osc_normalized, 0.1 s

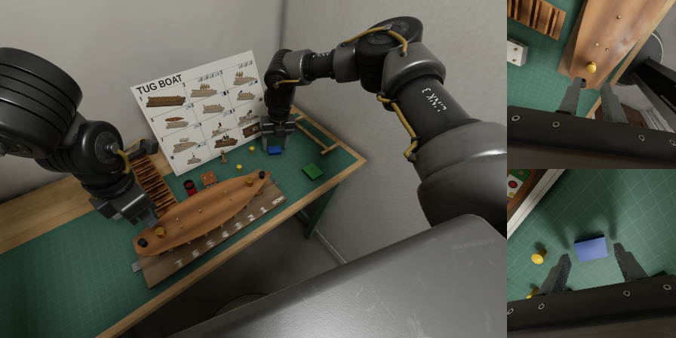R 611 -282 38, 0 0 -100, -21 -98 0, 66. L 381 124 186, 0 -1 -100, -86 -51 1, 31. Base. Camera 121 -25 599, 58 -20 -79, -33 -94 0

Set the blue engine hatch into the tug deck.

[0.001, 0.000, -0.032, 0.000, 0.000, 0.000, -0.20, 0.000, 0.000, 0.000, 0.000, 0.000, 0.000, 0.44, 0.000, 0.000, 0.000]
